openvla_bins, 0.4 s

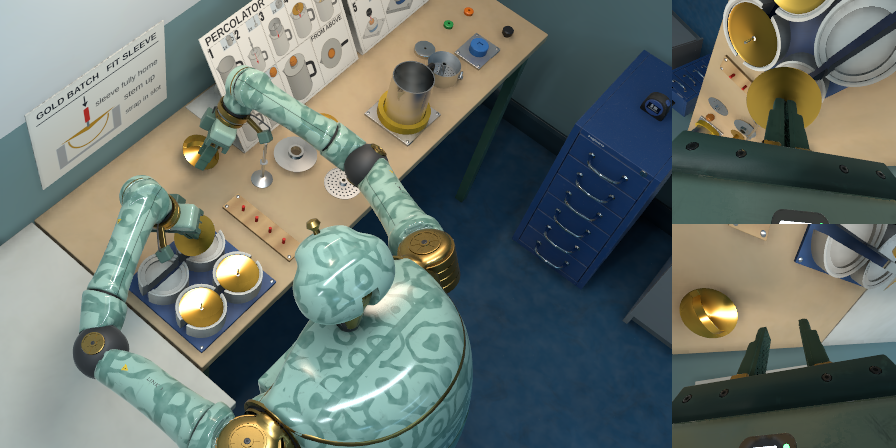R -282 -141 1980, -52 63 58, -3 66 -75, 36. L -290 18 1880, 27 30 92, -96 -3 29, 2. Base. Camera 2559, 13 -53 -84

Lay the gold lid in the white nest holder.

129 91 172 184 181 110 84 134 122 155 93 89 183 1 128 128 128
